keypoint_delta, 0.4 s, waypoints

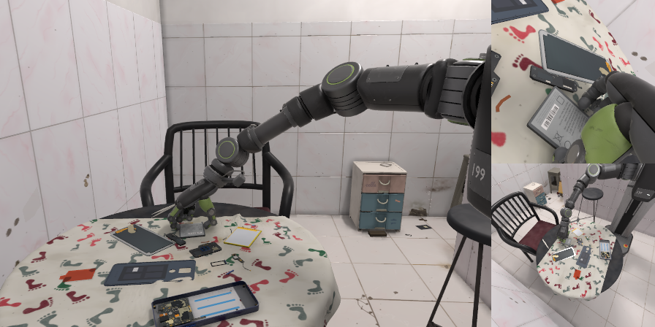R -136 378 799, 0 100 0, -98 0 -19, 37, tips 17 14 102, 18 86 101, 6 50 71, -12 46 64, -26 44 58. Camera 383, 0 26 97, 100 1 0

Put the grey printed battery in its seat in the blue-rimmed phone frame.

R500502499496499499505499501t501504496i501496496m500500500r500500500l500500500
